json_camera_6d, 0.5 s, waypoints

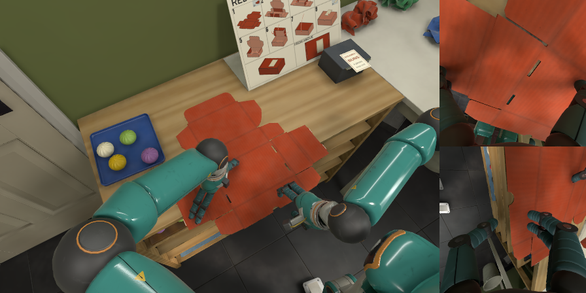R 193 156 713, -20 6 98, -44 -90 -4, 49, tips 0 -34 146, 12 32 147, -12 32 147. L -9 131 767, 4 48 87, 59 -72 37, 126, tips 0 102 125, 12 -103 128, -12 -103 128. Base. Camera 1531, -5 -48 -88
{"right": {"position": [0.193, 0.156, 0.713], "rotation": [-0.875, 0.439, -0.206, -0.441, -0.897, -0.037], "gripper": 0.049, "thumb": [0.000, -0.034, 0.146], "index": [0.012, 0.032, 0.147], "middle": [-0.012, 0.032, 0.147]}, "left": {"position": [-0.009, 0.131, 0.767], "rotation": [-0.809, -0.499, 0.312, 0.587, -0.720, 0.371], "gripper": 0.126, "thumb": [0.000, 0.102, 0.125], "index": [0.012, -0.103, 0.128], "middle": [-0.012, -0.103, 0.128]}, "base": [0.000, 0.000, 0.000]}

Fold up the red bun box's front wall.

{"right": {"position": [0.187, 0.148, 0.722], "rotation": [-0.877, 0.437, -0.203, -0.436, -0.899, -0.050], "gripper": 0.050, "thumb": [0.000, -0.034, 0.146], "index": [0.012, 0.033, 0.147], "middle": [-0.012, 0.033, 0.147]}, "left": {"position": [-0.007, 0.136, 0.774], "rotation": [-0.809, -0.496, 0.317, 0.586, -0.725, 0.363], "gripper": 0.126, "thumb": [0.000, 0.101, 0.126], "index": [0.012, -0.100, 0.130], "middle": [-0.012, -0.100, 0.130]}, "base": [0.000, 0.000, 0.000]}
